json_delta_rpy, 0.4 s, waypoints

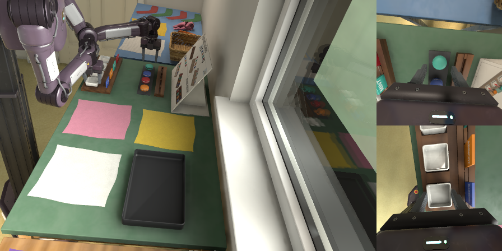R 223 200 41, 6 24 -97, 97 -24 0, 59. L 539 394 69, 0 -1 -100, 97 -25 1, 61. Base. Camera 246 -1150 846, 29 74 -61, 96 -25 16

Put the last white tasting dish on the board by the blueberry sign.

{"right": {"position": {"x": 0.1, "y": 0.1, "z": -6.1}, "grip": 0.51}, "left": {"position": {"x": -0.1, "y": 0.0, "z": 0.0}}, "base": {"forward": 0.1, "left": 0.2, "turn_left": 0.0}}
